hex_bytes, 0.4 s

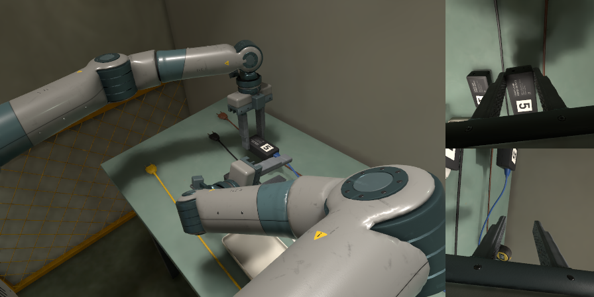R 86 521 503, 70 31 64, 24 -95 19, 51. L 28 584 697, 1 99 -14, 79 8 61, 50. Camera 663, -7 65 75, 99 11 0

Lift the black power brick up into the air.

7FB8008008008008009AF5B55E6664A1480276AB0C
